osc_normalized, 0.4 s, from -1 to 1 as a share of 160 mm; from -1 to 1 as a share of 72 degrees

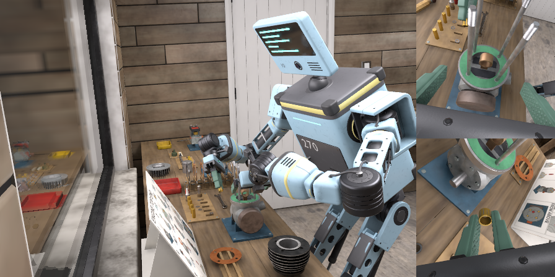R 437 -203 135, 10 70 -71, 61 53 60, 18. L 399 0 188, -13 -78 -62, -99 17 -1, 110. Base. Camera 960 1148 672, -33 -92 -23, -93 35 -6

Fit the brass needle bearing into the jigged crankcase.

[-0.235, 0.173, 0.143, 0.316, 0.391, -0.215, 1.00, 0.000, 0.000, 0.000, 0.000, 0.000, 0.000, -0.99, 0.000, 0.000, 0.000]
